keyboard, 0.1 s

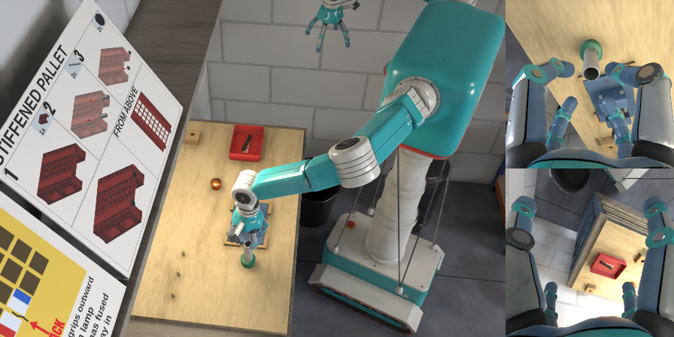R 247 1028 1507, 0 100 0, -49 0 -87, 126, tips 0 -73 123, 72 0 123, 0 72 123, -72 0 123. L -16 1234 849, 0 100 -1, -94 0 -35, 47, tips 0 30 122, 30 0 123, 0 -30 123, -30 0 123. Base. Camera 1388, 0 74 67, 100 0 0

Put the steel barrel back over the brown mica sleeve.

L> d1 f8 w1 x1
